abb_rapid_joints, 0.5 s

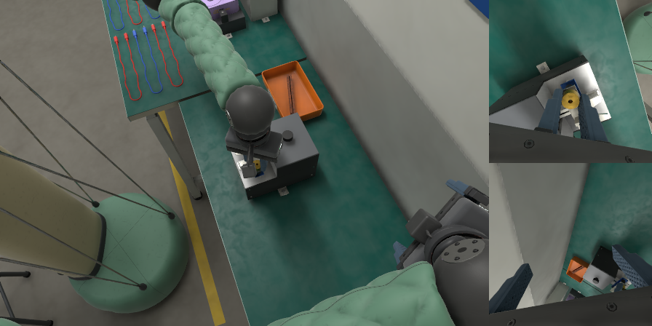R joints 38 29 -18 88 66 -91 66, 898 -269 329, 22 56 -80, -61 -56 -56, 110. L joints 43 21 -68 102 -132 98 137, 649 -48 134, 0 0 -100, -93 38 0, 23. Torso joints 916. Base. Camera 666 -416 836, -6 47 -88, 99 -6 -10
T_ROB_R: MoveAbsJ [37.9,28.5,-17.8,88.1,65.7,-91.4,66.0], vmax, fine, tool0;
T_ROB_R: g_MoveTo 110.0;
T_ROB_L: MoveAbsJ [43.1,21.4,-68.1,102.1,-132.4,98.4,136.6], vmax, fine, tool0;
T_ROB_L: g_MoveTo 22.7;
Set_torso [916.1];
Set_base [0.0,0.0,0.0];

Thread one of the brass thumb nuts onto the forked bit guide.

T_ROB_R: MoveAbsJ [37.9,28.5,-17.8,88.0,65.7,-91.4,66.0], vmax, fine, tool0;
T_ROB_L: MoveAbsJ [44.7,22.0,-70.4,101.8,-131.0,96.8,126.9], vmax, fine, tool0;
T_ROB_L: g_MoveTo 0.0;
